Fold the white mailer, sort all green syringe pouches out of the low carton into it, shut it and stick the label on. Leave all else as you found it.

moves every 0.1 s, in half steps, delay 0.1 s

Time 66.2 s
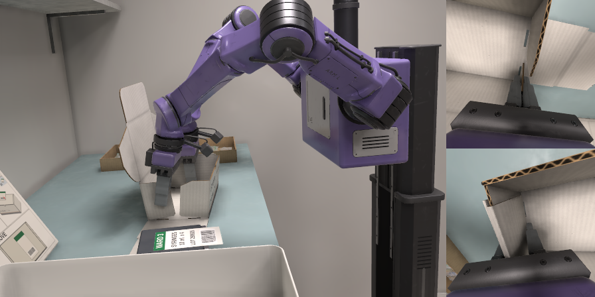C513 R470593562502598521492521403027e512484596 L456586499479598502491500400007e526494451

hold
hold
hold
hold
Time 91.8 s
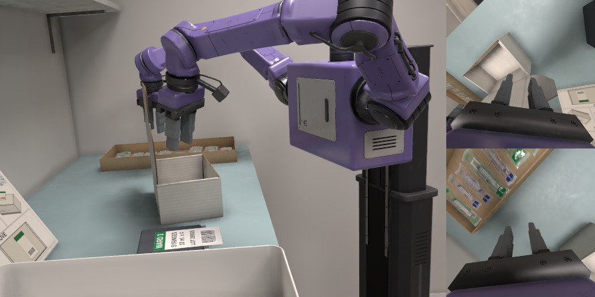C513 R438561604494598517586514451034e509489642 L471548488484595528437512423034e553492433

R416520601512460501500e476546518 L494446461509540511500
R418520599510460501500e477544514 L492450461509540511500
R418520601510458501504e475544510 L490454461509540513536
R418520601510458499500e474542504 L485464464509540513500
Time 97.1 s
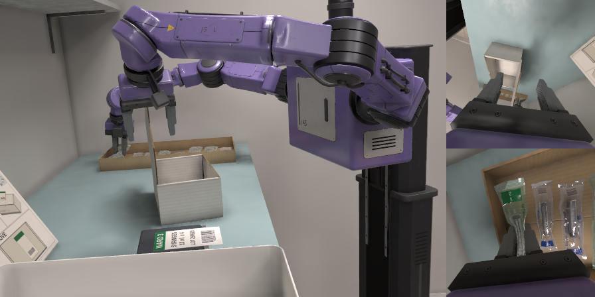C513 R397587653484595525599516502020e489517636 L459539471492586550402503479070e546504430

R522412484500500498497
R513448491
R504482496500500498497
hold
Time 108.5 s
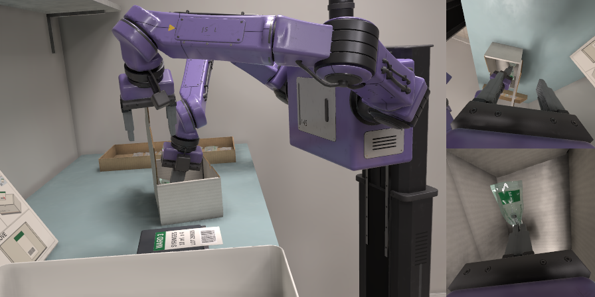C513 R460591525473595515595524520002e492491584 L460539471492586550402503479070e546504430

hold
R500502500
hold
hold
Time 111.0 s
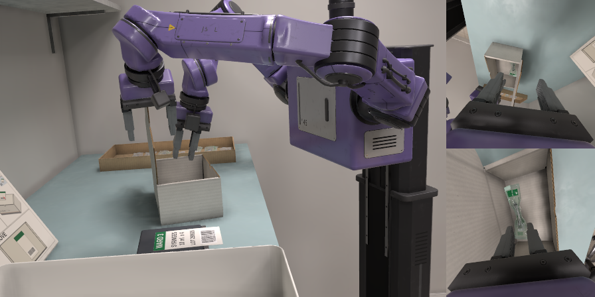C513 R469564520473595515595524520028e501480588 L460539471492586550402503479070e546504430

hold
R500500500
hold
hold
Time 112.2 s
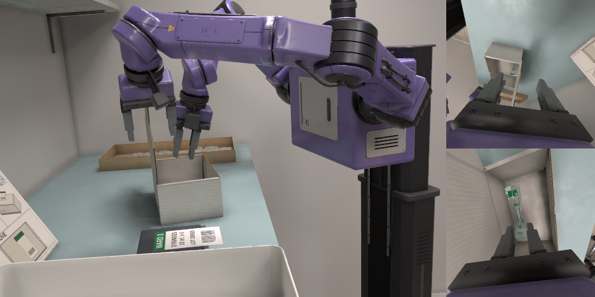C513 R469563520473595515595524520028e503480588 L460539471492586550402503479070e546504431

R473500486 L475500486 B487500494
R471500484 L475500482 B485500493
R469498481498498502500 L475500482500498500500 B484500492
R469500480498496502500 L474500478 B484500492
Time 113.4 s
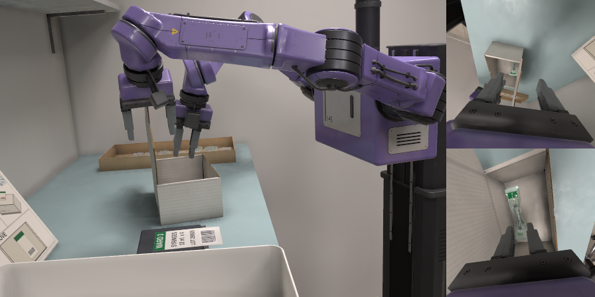C513 R469563522473595515595524519028e517490587 L459539472493586550402503480070e546508449

R488500486 L493500484500498500500 B494500498
R494500488 L496500488 B496500498
R498500490500498500500 L500500490500498500500
R500500494
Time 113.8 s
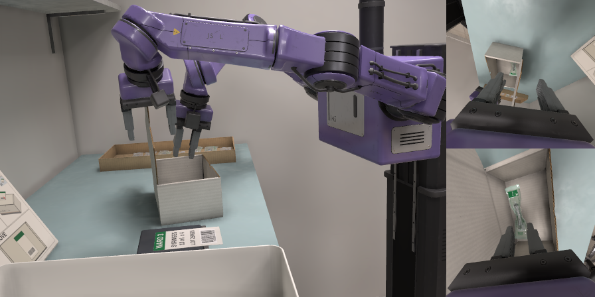C513 R469563521472595515595525520028e519491586 L460539471493586550402503480070e545508453

R500500496 L502502494500498500500
hold
R502500498
L502498500
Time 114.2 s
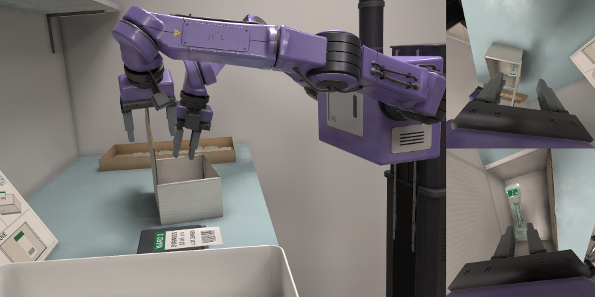C513 R469563520472595515595524521028e519492586 L460539470492586550402504479070e546508451

hold
hold
R489500544
R478498587
R469496623498502498500e487478604
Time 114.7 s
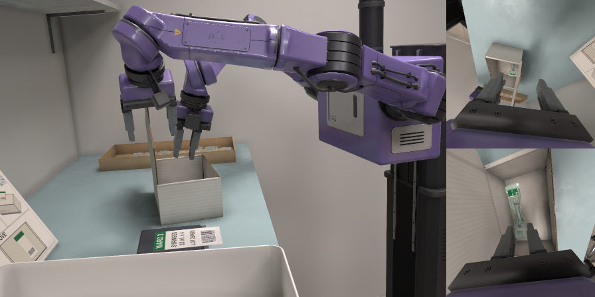C513 R469564521472595515595524521028e519491587 L460539470492586550402504479070e546508451

R467496629498504494500e489488606
R469498627498506492500e491496602
R469498623498506490500e497500598
R469498621498506492500e502504594
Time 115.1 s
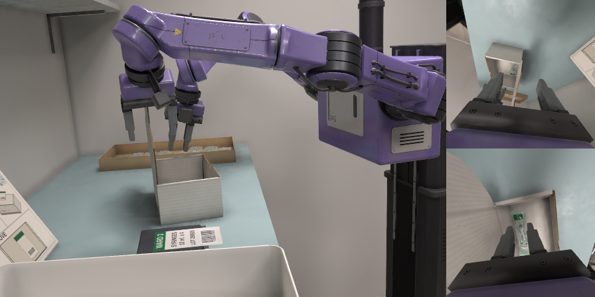C513 R463563543475596514596522519028e517488605 L460539471492586550402503479070e546508451

R469498623498506492500e504510592
R469498625500506492500e508514588
R471498625500506490500
R469500625500504492500
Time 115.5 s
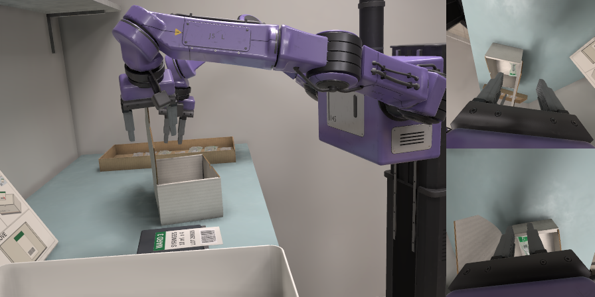C513 R457563566480597513597518515028e518490623 L460539470492586550402503479070e546508451

R469500623498506492500
R469502623498506492500e514526570
R469504623498506492500e512530562
R469508623498506492500e511532556
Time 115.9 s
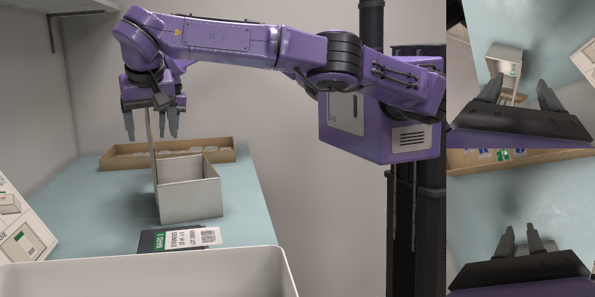C513 R451563588486598513599512511028e520493636 L460539470492586550402503479070e546508451

R469512623498506492500e509532548
R469516623498506492500e507532542
R469518621500504492516e503534534
R469520621500506492500
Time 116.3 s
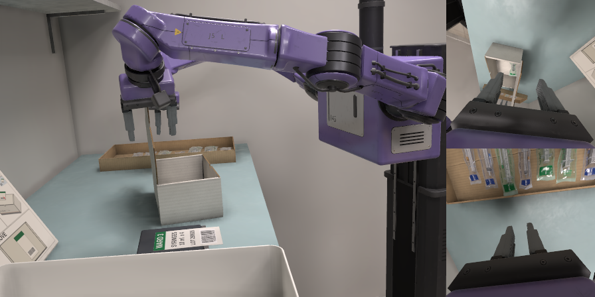C513 R446565611492599511599507508028e522499646 L460539470492586550402503479070e546508451

R469520621500506492500
R467522621498506494500
R469526619498504494500
R471538611
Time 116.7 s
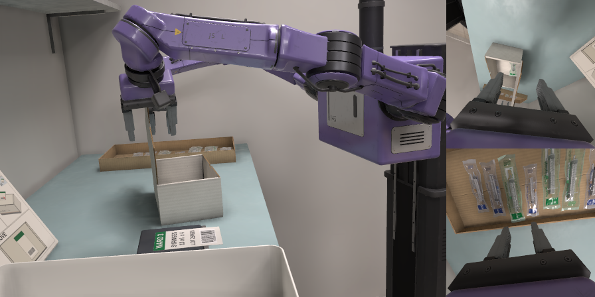C513 R440568633498599511600502504044e522505650 L460539470492586550402503479070e546508451

R473548597
R482540564
R491520530
hold
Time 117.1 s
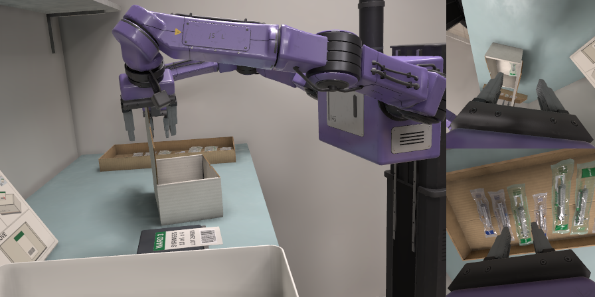C513 R436576651500600510600500503044e519511650 L460539470492586550402503479070e546508451

hold
hold
hold
hold
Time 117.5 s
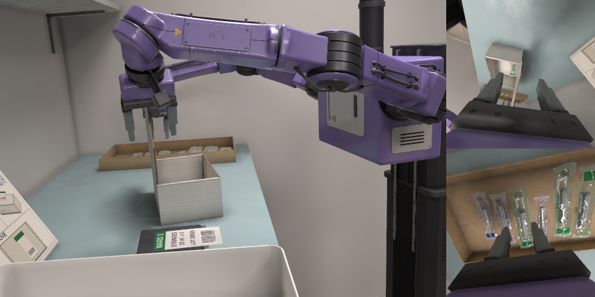C513 R435576651499599510600500503044e519512650 L460539470492586550402503479070e546508451

R502536496500502500500
R504572492500504500500e496528506
R506590494
R502580498
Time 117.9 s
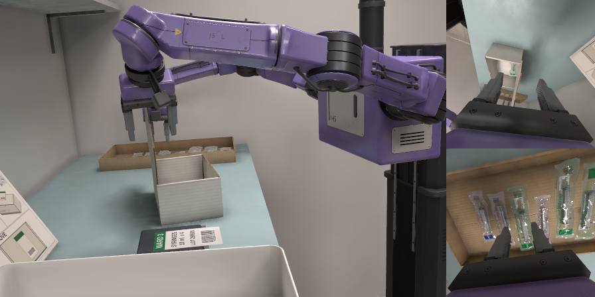C513 R436582651499599510600500502044e518513650 L460539470492586550402503479070e546508451

R502560500
R502544500
R502524500
hold
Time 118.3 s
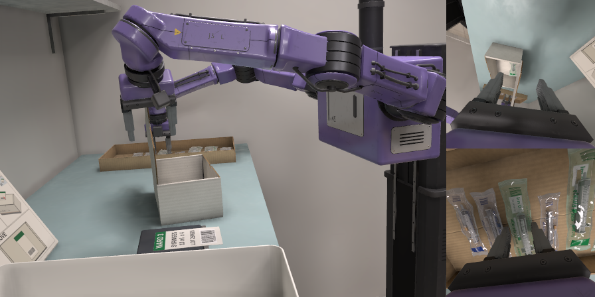C513 R436594651500599510600500502044e517518650 L460539470492586550402504479070e546508451

hold
hold
R498504500500500500497
R498504500500500500496
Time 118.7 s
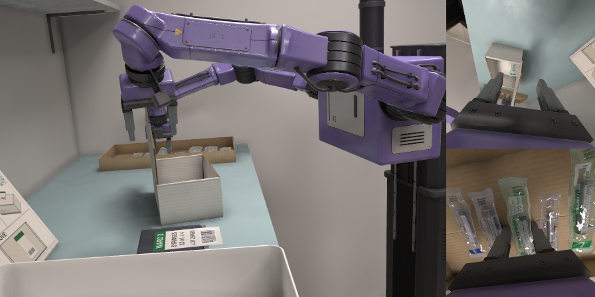C513 R436595651500599510600500502044e517518650 L460539470492586550402503479070e546508451

hold
R500504500500500500497
hold
R500504500500502500497
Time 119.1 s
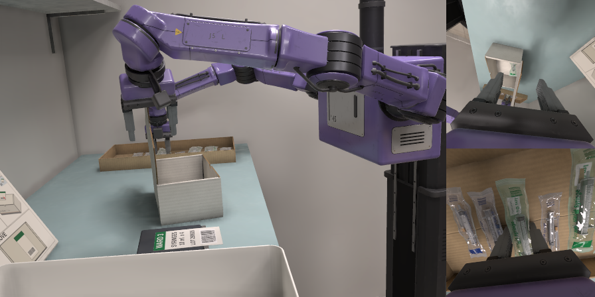C513 R436595651500599510600500502037e517518650 L460539470492586550402503479070e546508451

hold
R500504502500500500497
hold
R500504500500500500497
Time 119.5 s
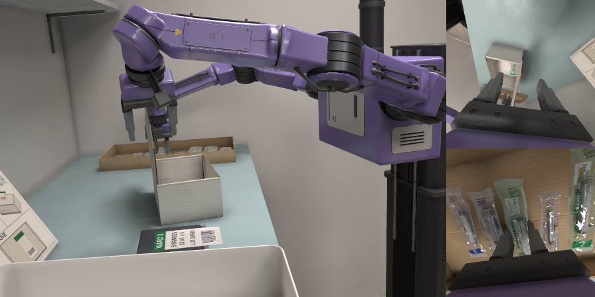C513 R436595651500599510600500501031e517518650 L460539470492586550402503479070e546508451

hold
R500504500500500500497
hold
R498504502500500500497
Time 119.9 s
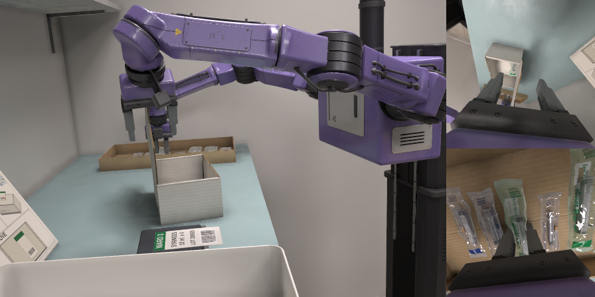C513 R436595651500599510600500501026e517518650 L460539470492586550402503479070e546508451

hold
R498504500500500502497
R500504500
R500504500500500500497
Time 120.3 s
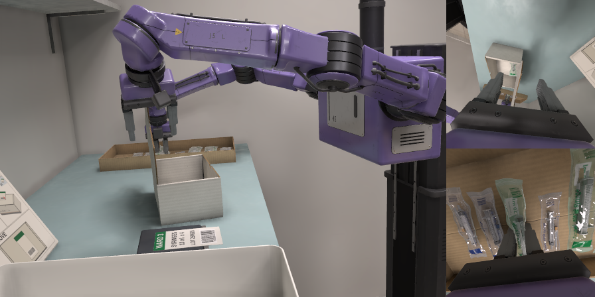C513 R436595651500599510600500502021e517518650 L460539470492586550402503479070e546508451

hold
R498504502500500500497
R500494500
R500474500
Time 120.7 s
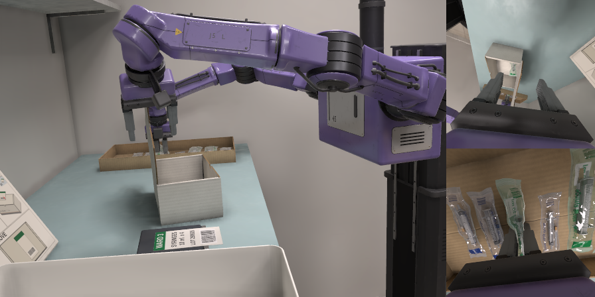C513 R436595651500599510600500502017e517518650 L460539470492586550402503479070e546508451

R502446496500500500497
R506416492
R514398490
R518390488e524462515
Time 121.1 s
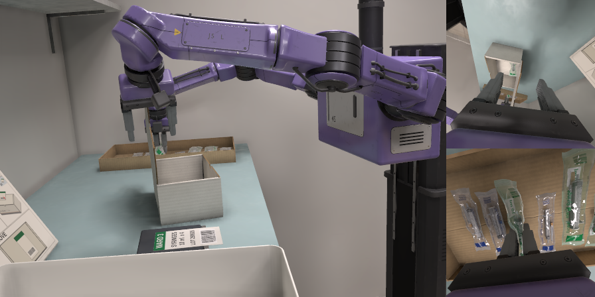C513 R436587650500600510600500502014e519515651 L460539470492586550402504479070e546508451

R516410492500500500497
R508448496500500500496
hold
hold
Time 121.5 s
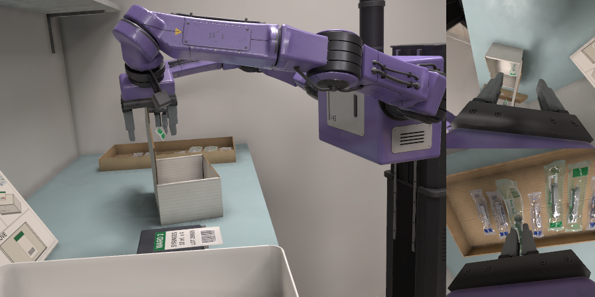C513 R439571649499599510600501502011e523509653 L460539470492586550402503479070e546508451

R500500498
hold
hold
hold
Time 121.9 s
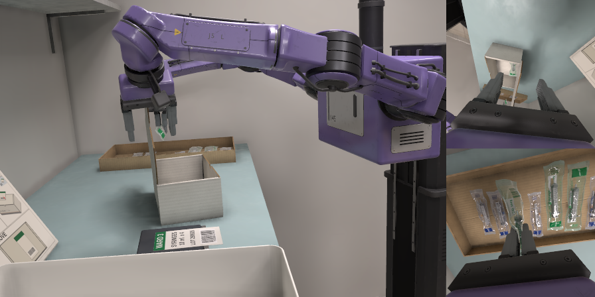C513 R439571648499599510600501502011e522509653 L460539470492586550402504479070e546508451

hold
hold
hold
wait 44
R513492458
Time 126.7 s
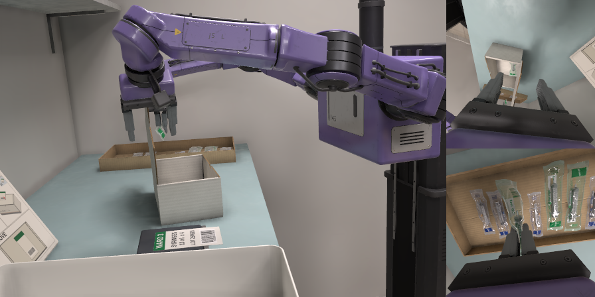C513 R439571648499599510600501502011e522509653 L460539470492586550402503479070e546508451

R526484415
R535476381
R539476375500498498500
R539476375500496498500e501470478
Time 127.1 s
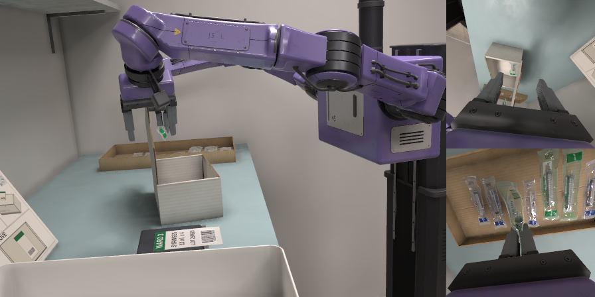C513 R442569637499599510600501502011e524505652 L460539470492586550402504479070e546508451

R537478375498494498500e495472472
R537478377498494500500e493472468
R537478375498494500500e491468460
R539478375498494500500e489468454
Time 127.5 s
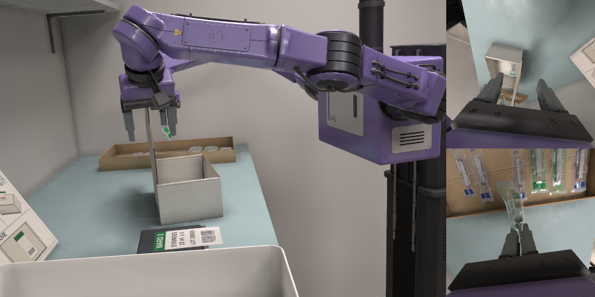C513 R449565614499599510600500505011e523500648 L460539470492586550402504479070e546508451

R537480375498494498500e485470446
R537484377498494498500e485472442
R537486375500494500500e486474436
R539486375500494500500e486476434
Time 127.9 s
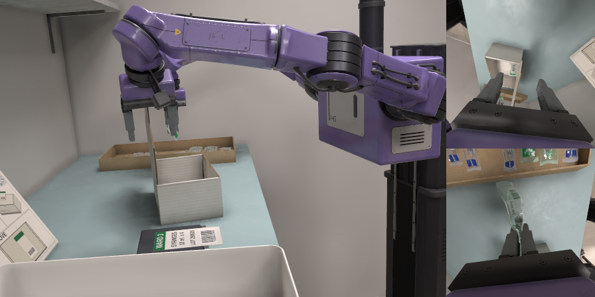C513 R456561592499600510600500509011e521494638 L460539470492586550402503479070e546508451

R537484375498494500500
R537486377
R537488377498494500500
R537488377
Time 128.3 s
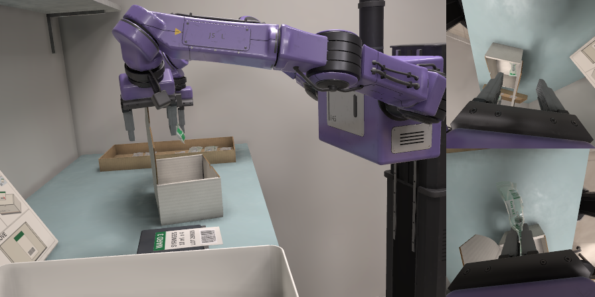C513 R462558569499600509599500512011e519489625 L460539470492586550402503479070e546508451

R537490375498494500500e492496414
R533496375498494500500e492506410
R531508377498494500500e490514408
R523534391498494500500e488524414
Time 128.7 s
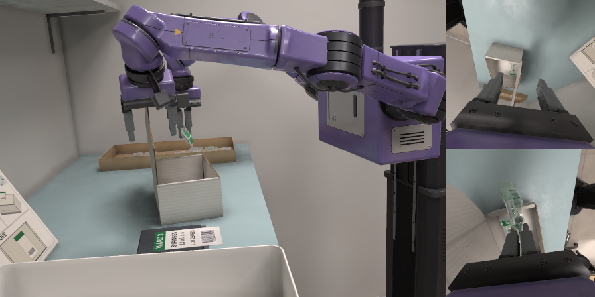C513 R469557546498600509599500515011e517488609 L460539470492586550402503479070e546508451

R516566408498492500500e482538426
R508598440498492500500
R503618468498494500500
R498624490
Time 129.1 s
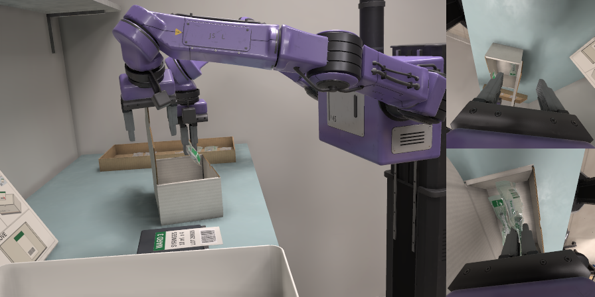C513 R473567529498600509598500520011e515494595 L460539470492586550402503479070e546508451

R498620500
R498602502e478546491
R500578502e484538496
R500544502
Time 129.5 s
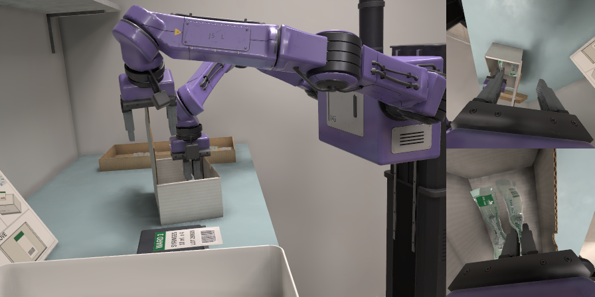C513 R473588527499600509598500521011e511502591 L460539470492586550402503479070e546508451

R500518502500500502517
hold
hold
hold
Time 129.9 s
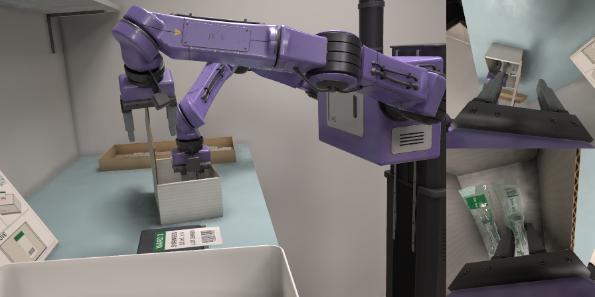C513 R473594527498600508598500521028e510505591 L460539470492586550402504479070e546508451

hold
hold
hold
R500500500
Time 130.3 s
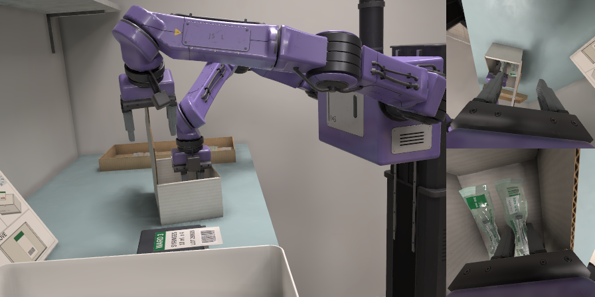C513 R473594527498600508598500521028e510505591 L460539470492586550402504479070e546508451

hold
hold
hold
hold
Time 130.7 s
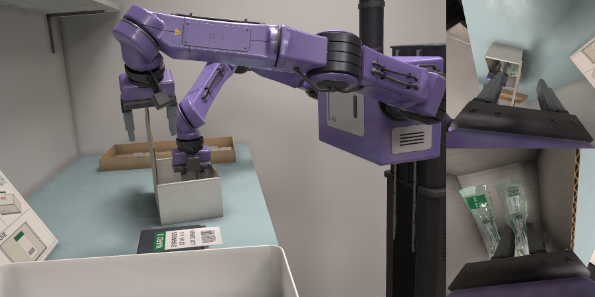C513 R473594527498600508598500521028e510505591 L460539470492586550402503479070e546508451

hold
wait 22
R500454496
R502406494
R504370502500502500500
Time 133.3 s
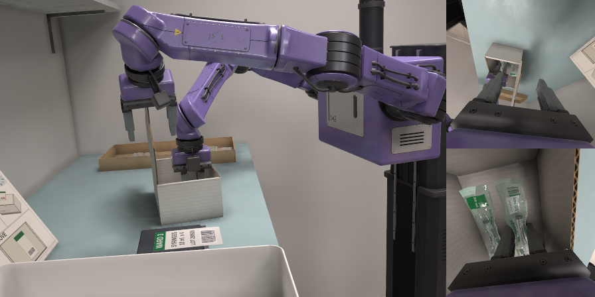C513 R473592527498600509598500521028e510505591 L460539470492586550402504479070e546508451

R508372518500504498500e523444531
R507396554500508498500e518446558
R506424588500508498500e518452584
R505462618502508500500e517460604
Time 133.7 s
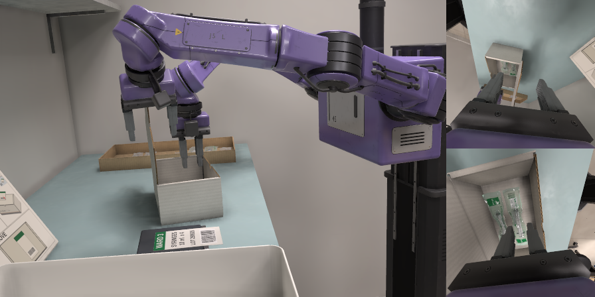C513 R473570530498600508598500519028e514494596 L460539470492586550402503479070e546508451

R507488630502508500500
R507504634502508500500
R507508636502508498500
R507510636502506498500e527502613
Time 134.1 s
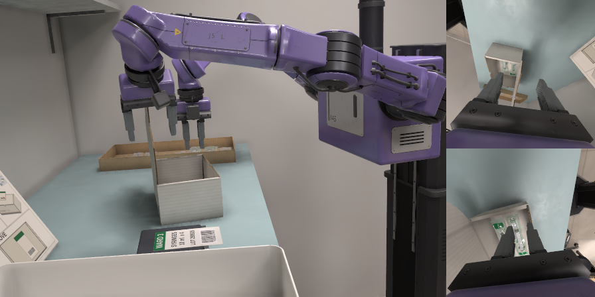C513 R474565552498600508599501514028e518488616 L460539470492586550402504479070e546508451

R507510636502506498500e531510613
R506512636502506498500e537518611
R506510636502506500500e543522605
R508510636502506500500e549530603
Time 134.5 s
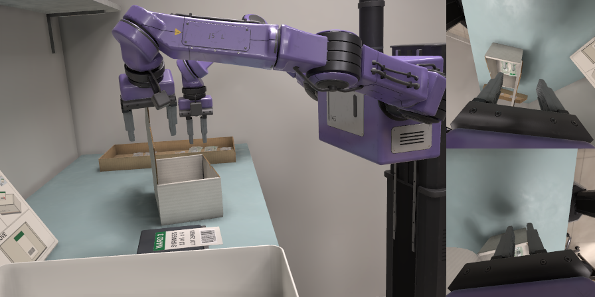C513 R475566576499600509600500510028e524489636 L460539470492586550402504479070e546508451

R508510636502506500500e553536599
R509510636502508498500e556544593
R506510636502508498500e558552590
R506510636e558566586
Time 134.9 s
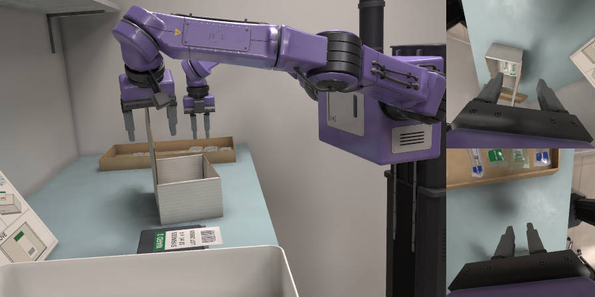C513 R476568600499600509600501506028e533495655 L460539470492586550402504479070e546508451

R506512636502506500516e558594586
R506512636504506500500e554624579
R507512634504508500500e548646565
R506514636504506498500e547644549
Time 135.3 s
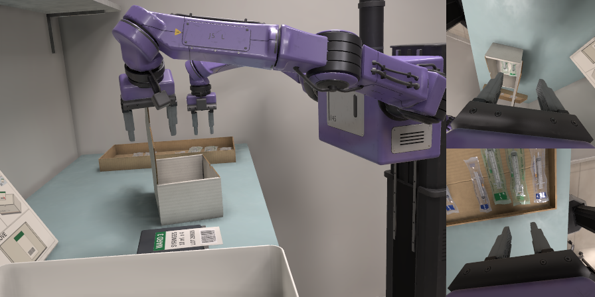C513 R477569624499600509600501502044e544511671 L460539470492586550402504479070e546508451

R507518634502506498500e545628529
R507532628e546598519
R507542614
R506536578
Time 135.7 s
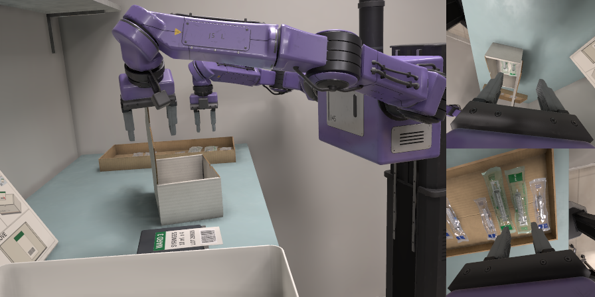C513 R478572648500600509600501499044e553535678 L460539470492586550402504479070e546508451

R503520538
hold
hold
hold
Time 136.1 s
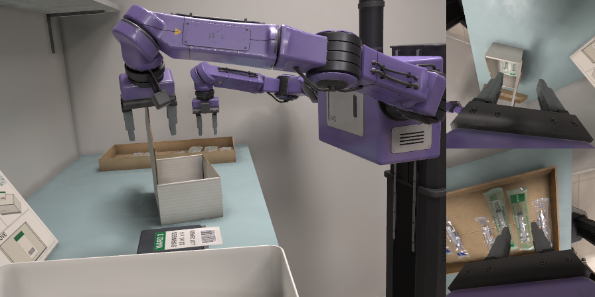C513 R479577658500600509600500498044e556541678 L460539470492586550402503479070e546508451

R502534492
R504570486
R504588486
R502578494
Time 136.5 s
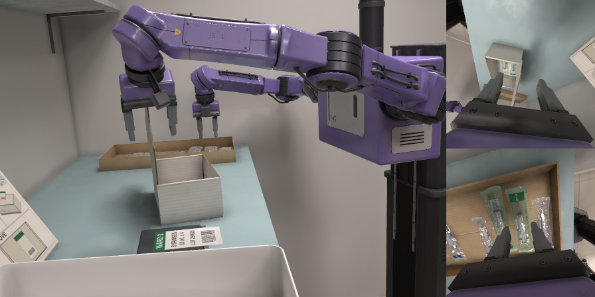C513 R479582656500600510600500498044e557542678 L460539470492586550402503479070e546508451

R500558498
R500542500
R500524500
hold
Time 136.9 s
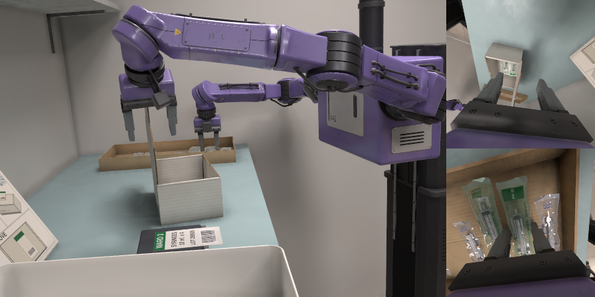C513 R480594655500599510600500498044e558544678 L460539470492586550402503479070e546508451

hold
hold
R502500500500500500497
R502500500500500500496
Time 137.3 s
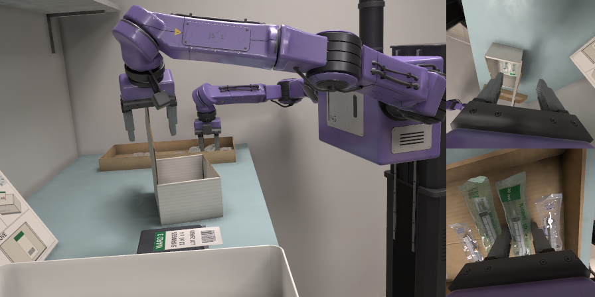C513 R480595655500600510600500498044e558545678 L460539470492586550402503479070e546508451

hold
R500500500500500500497
hold
R500500500500500500497
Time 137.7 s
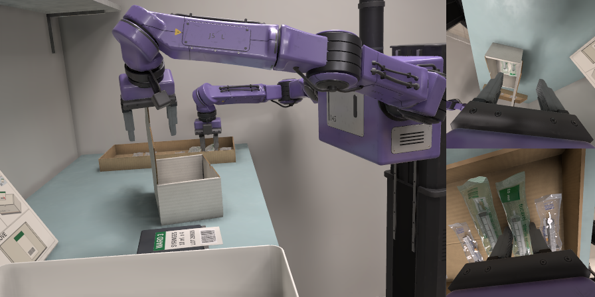C513 R480595655500600510600500498037e559545678 L460539470492586550402503479070e546508451

hold
R500500500500500500497
hold
R500500500500500500497
